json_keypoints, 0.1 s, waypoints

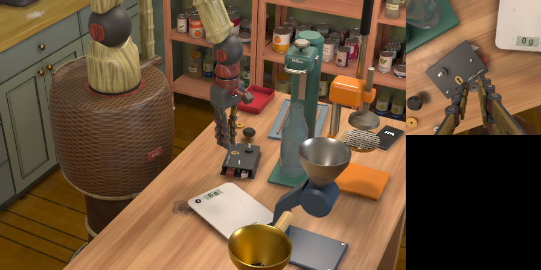R 421 91 99, 1 0 -100, -6 -100 0, 18. Camera 1482 -1096 1116, -59 61 -53, 72 70 -1
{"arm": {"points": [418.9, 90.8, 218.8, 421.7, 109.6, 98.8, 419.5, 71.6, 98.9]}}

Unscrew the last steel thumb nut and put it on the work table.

{"arm": {"points": [390.8, 85.0, 211.2, 391.8, 101.0, 91.2, 391.3, 68.8, 91.2]}}
